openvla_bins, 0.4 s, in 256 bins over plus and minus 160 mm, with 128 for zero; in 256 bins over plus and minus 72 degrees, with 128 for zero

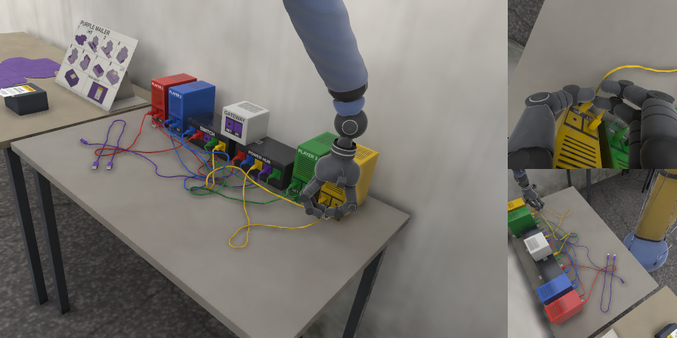R 189 122 1086, -15 88 45, -98 -20 6, 1, tips 0 -7 158, 15 20 159, -15 12 159. Base. Camera 673, 11 -86 -50

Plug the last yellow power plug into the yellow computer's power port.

136 125 139 128 129 128 0 128 128 128 128 128 128 128 128 128 128 128 128
